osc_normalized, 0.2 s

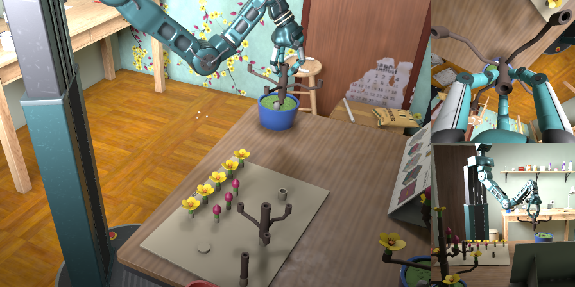R 570 114 248, 0 -1 -100, -89 45 0, 20, tips 0 -17 151, 16 9 151, -17 10 151. Base. Camera 248 -1156 824, 7 83 -55, 100 -8 0

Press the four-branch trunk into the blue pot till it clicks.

[0.045, 0.284, -0.029, 0.001, 0.003, 0.188, 0.56, 0.000, 0.000, 0.000, 0.000, 0.000, 0.000, 0.000, 0.000, 0.000, 0.000, 0.000, 0.000]
